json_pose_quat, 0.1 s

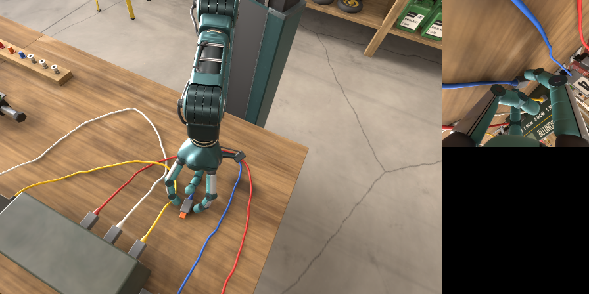R 450 259 889, 58 25 -77, 71 31 63, 39, tips 0 29 106, 24 14 152, -23 14 153. Base. Camera 582 430 1455, -43 -32 -84, -67 74 6
{"arm": {"position": [0.450, 0.259, 0.889], "rotation": [0.183, 0.516, 0.788, 0.281], "gripper": 0.039, "thumb": [0.000, 0.029, 0.106], "index": [0.024, 0.014, 0.152], "middle": [-0.023, 0.014, 0.153]}, "base": [0.000, 0.000, 0.000]}

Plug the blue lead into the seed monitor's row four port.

{"arm": {"position": [0.451, 0.259, 0.889], "gripper": 0.037, "index": [0.020, 0.011, 0.152], "middle": [-0.019, 0.011, 0.153]}}
